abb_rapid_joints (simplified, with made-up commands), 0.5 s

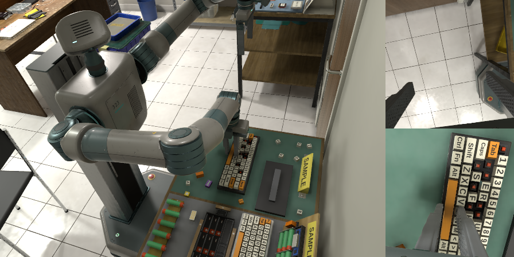R joints 104 6 -108 104 -80 70 2, 503 74 45, 0 0 -100, 100 4 0, 25. L joints 124 78 -95 109 107 -114 35, 443 506 268, 0 0 -100, 0 -100 0, 128. Torso joints 602. Base. Camera 768 -665 972, -35 62 -70, 92 38 -13
T_ROB_R: MoveAbsJ [104.1,5.6,-108.3,103.5,-79.8,70.4,1.7], v10, fine, tool0;
T_ROB_R: g_MoveTo 25.0;
T_ROB_L: MoveAbsJ [124.0,77.8,-94.8,109.4,107.0,-114.2,35.0], v10, fine, tool0;
T_ROB_L: g_MoveTo 128.0;
Set_torso [601.7];
Set_base [0.0,0.0,0.0];

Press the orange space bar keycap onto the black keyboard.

T_ROB_R: MoveAbsJ [104.7,5.9,-107.8,103.7,-79.0,71.0,1.5], v20, fine, tool0;
T_ROB_R: g_MoveTo 22.0;
